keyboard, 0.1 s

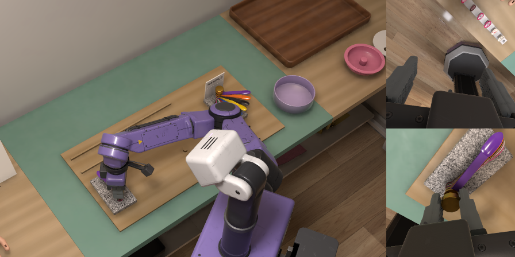R -145 1578 961, 0 100 0, 2 0 100, 27. L -396 1329 542, 0 100 0, 37 0 93, 94. Base. Camera 1655, 3 80 60, 100 -4 0

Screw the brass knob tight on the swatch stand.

R> z14
